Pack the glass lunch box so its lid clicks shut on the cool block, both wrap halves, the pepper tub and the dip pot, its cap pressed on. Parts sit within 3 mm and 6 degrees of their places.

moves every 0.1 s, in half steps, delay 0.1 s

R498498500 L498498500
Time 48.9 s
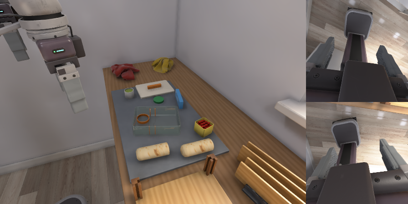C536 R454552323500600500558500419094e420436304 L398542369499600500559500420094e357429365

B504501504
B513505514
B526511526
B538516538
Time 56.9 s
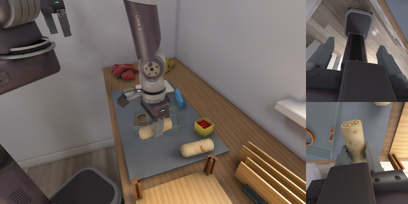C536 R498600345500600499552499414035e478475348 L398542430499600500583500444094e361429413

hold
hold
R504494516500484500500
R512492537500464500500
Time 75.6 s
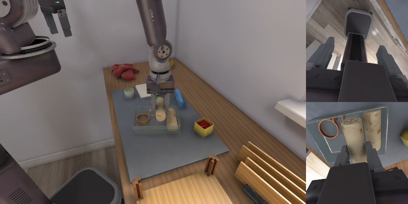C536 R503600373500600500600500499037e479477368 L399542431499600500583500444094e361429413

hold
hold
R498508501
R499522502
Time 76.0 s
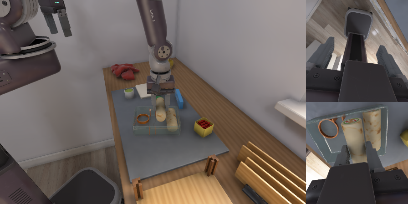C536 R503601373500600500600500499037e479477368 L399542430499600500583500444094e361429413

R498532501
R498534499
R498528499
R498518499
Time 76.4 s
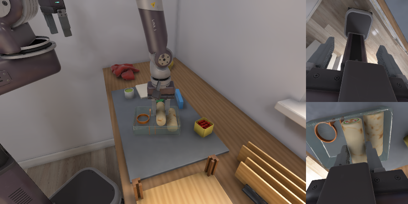C536 R503607373500600500600500499037e481483368 L399542430499600500583500444094e361429413

R496512501
R496510499501500498503
hold
R498500499500500500500
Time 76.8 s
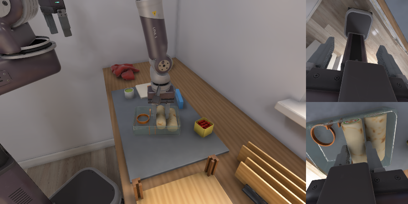C536 R503611374500600500600500499041e482487369 L399542431499600500583500444094e361429413

hold
hold
hold
hold
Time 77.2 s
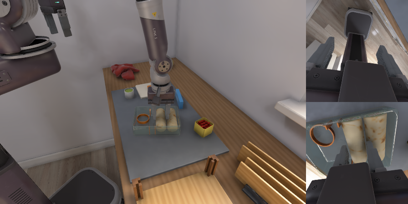C536 R503612373500600500600500499040e482487369 L399542430499600500583500444094e361429413

R500498500500500500497
R502498501
R506498500
R506498500
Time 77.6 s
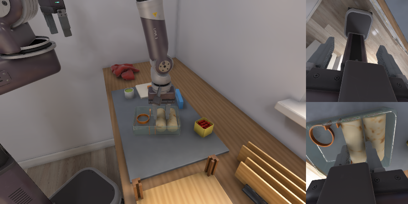C536 R503612374500600500600500499037e482487369 L399542430499600500583500444094e361429413

R506498500
R504498499
R502498501
R498496499
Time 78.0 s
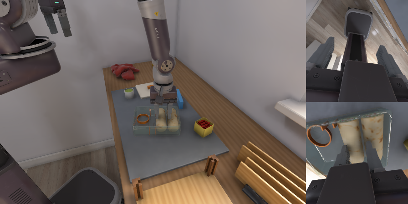C536 R505611373500600500600500499037e483487368 L399542430499600500583500444094e361429413

R498490499
R496486499
hold
hold
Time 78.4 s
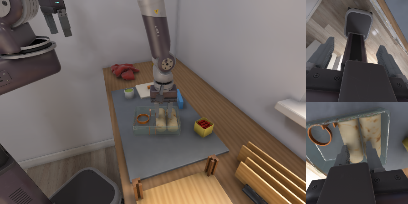C536 R505610373500600500600500499037e483486368 L399542431499600500583500444094e361429413

hold
hold
R499470504500502500500
R497448512500510500522
R495456538500534500500
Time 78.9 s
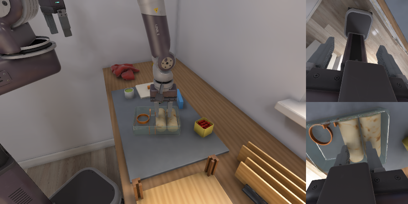C536 R505609373500600500600500499037e482484368 L399542430499600500583500444094e361429413

R496476565500558500500
R498494579500570500500
R499508583500574500500
R499514585502576501500
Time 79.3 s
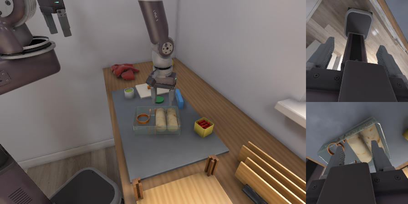C536 R505602386500600499592499462059e479480376 L398542430499600500583500444094e361429413

R497514584502576501500
R497512582502576501500
R497512582502574499500
R498512574502566499500
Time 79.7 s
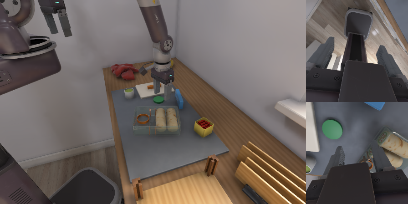C536 R506605404500600499556499417059e477486388 L399542431499600500583500444094e361429413

R497510562502556501500
R497506547502540501500
R499504531502526499500
R498500514501514498500
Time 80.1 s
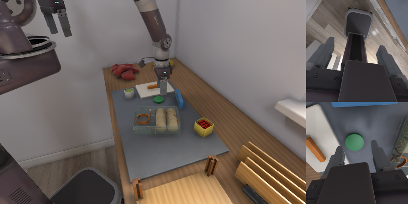C536 R506607417500600499520499402059e475492395 L399542431499600500583500444094e361429413

R497498503
hold
R498498499502500501500
hold
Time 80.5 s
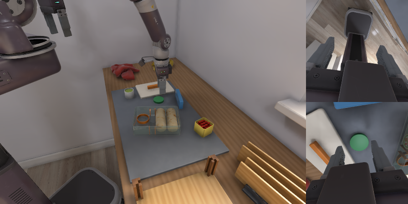C536 R506608420500600499511499401059e474492396 L399542431499600500583500444094e361429413

hold
R497518497500500500503
R495540495
R495550495
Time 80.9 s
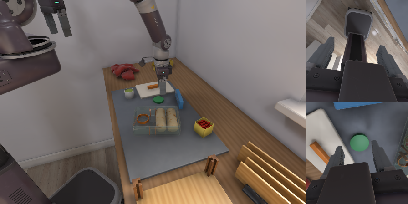C536 R506610420500600500511500401062e475494396 L399542431499600500583500444094e361429413

R497548497
R496538499
R496526499
R496512499
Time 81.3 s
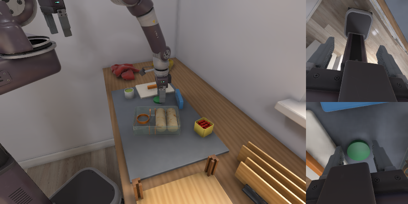C536 R505620419499600500511500401062e476503397 L399542431499600500583500444094e361429413

hold
hold
R498496499501500498460
R498498499500500500460
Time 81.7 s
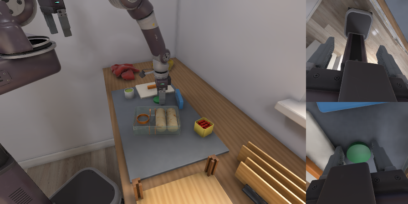C536 R505622419500600500511500401062e476505397 L399542431499600500583500444094e361429413

R498498499500500500460
R498498499500500500490
R498498499500500500490
R498498499500500500490
hold
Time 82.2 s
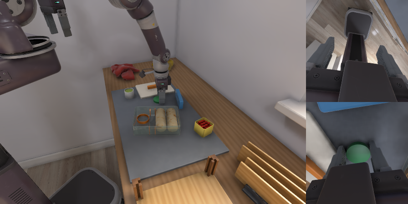C536 R505622419500600500511500401052e476505397 L399542431499600500583500444094e361429413

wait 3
R498474499
R496446499
R487428501500502500500
R474426505498504499500
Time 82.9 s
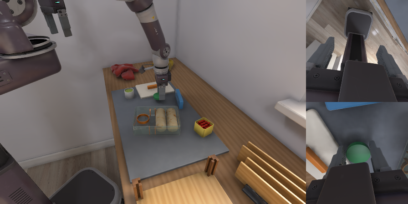C536 R505616419500600500511500401052e475499396 L399542431499600499583500444094e361429413

R446446514498510501500
R417474522499518502500
R401492526500522500500
R399502525499522502500
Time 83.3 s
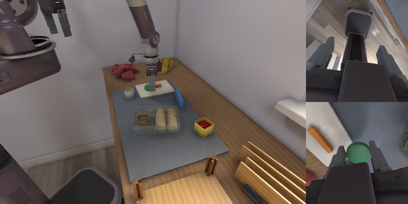C536 R495605422501600500503500400052e468487399 L399542430499600500583500444094e361429413

R410504522501518502500
R426504519501516502500
R446502514500512500500
R462500510500508500500
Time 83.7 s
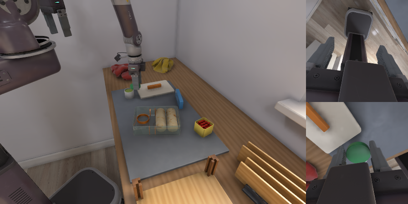C536 R475606428500600500487500401052e458484405 L398542431499600499583500444094e361429413

R480500505
R492500500
hold
hold
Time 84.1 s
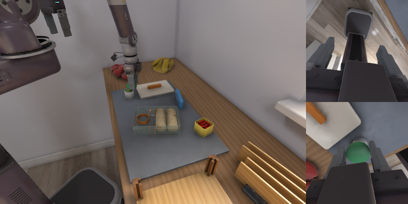C536 R471606429500600500485500401052e455484407 L399542431499600499583500444094e361429413

hold
hold
R499498498
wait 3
R486506498
R476514497
R478518498
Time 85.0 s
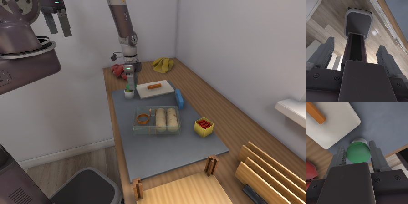C536 R470607429500600500485500401052e455485407 L399542431499600500583500444094e361429413

R486518498
R492516498
R498514499
R498514499
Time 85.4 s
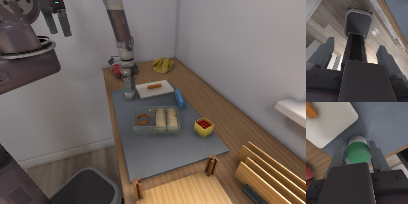C536 R467611429500600500485500401052e453488409 L398542431499600499583500444094e361429413

R498512499
R499514498
R499520498
hold
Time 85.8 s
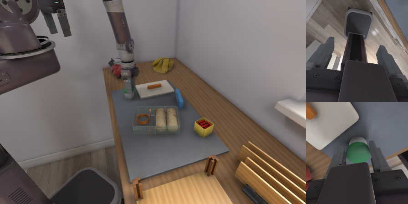C536 R467613429500600500485500401052e454490409 L398542430499600500583500444094e361428413

hold
hold
R499506498e497506497
R499492498e494494492
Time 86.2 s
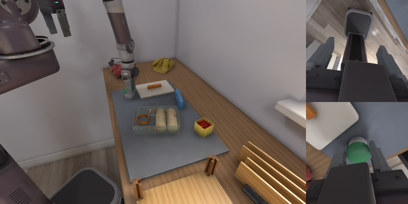C536 R467613429500600500485500401052e454490409 L398542430499600500583500444094e361429413

R499472498
R499448498
R497430495
R501420490500502500500
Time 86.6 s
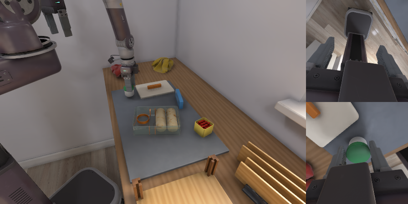C536 R467609429500600500485500401052e452485407 L399542431499600499583500444094e361429413

R514430466500512500500
R526450437499522502500
R537478413499530502500
R544500398498534499500
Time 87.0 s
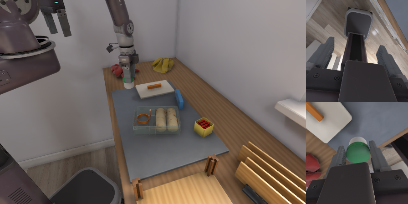C536 R469594424501600501479501402052e453471399 L398542431499600499583500444094e361429413

R545506392498536499500
R543508392498538499500
R543508394498538499500
R540506397498534499500
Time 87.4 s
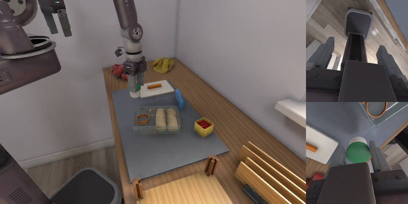C536 R480594400500600501452501412052e463470387 L399542431499600499583500444094e361429413

R536506410499530498500
R530506423498526499500
R520504443498520499500
R513500462498514499500
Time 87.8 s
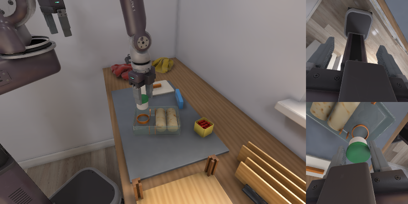C536 R488596380500600501433500426052e471470374 L399542430499600499583500444094e361429413

R505500481
R500498494
hold
hold
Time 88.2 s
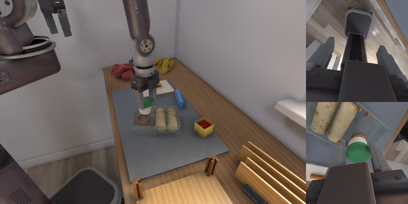C536 R490596375500600500429500430052e472471370 L399542430499600500583500444094e361429413

R498498499
hold
R491502508
R479510521
R476518524
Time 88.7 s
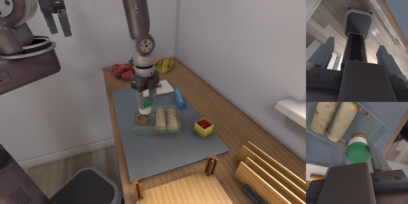C536 R489597376500600500429500430052e472471371 L399542430499600500583500444094e361429413

R485528515
R495536505
R498538499
R499532498
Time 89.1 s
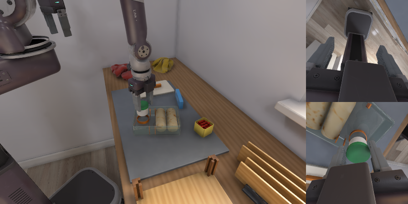C536 R486603379500600500429499430052e473477375 L399542431499600500583500444094e361429413

R499524498e501526498 Le500500500
R496516499e497518497
R496512499e494516498 Le500502500
R498508499501500498510
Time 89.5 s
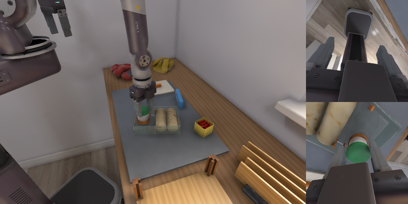C536 R486609379500600500429500430052e474483375 L399542430499600500583500444094e361429413

R498504499501500498504
hold
R496498501
hold
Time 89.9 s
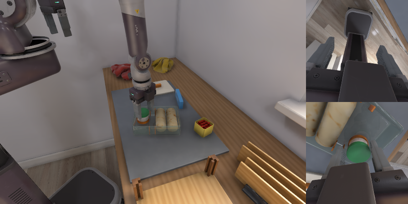C536 R486611379500600500429500430056e474485375 L399542430499600500583500444094e361429413

hold
hold
R498472499
R503448503500504500478
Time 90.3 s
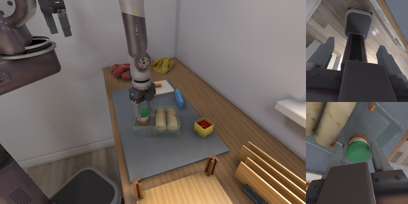C536 R486611379500600500429500430056e473484375 L399542431499600500583500444094e361429413

R524448526500514500500
R548462549500526500500
R567484565499534502500
R577502574501538502500
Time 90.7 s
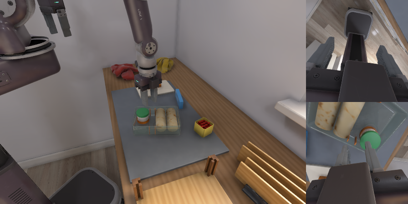C536 R494601386500600500420500441034e472477376 L398542430499600500583500444094e361429413

R580508577502540501500
R581508575501542498500
R577508574501540498500
R573506571502538499500
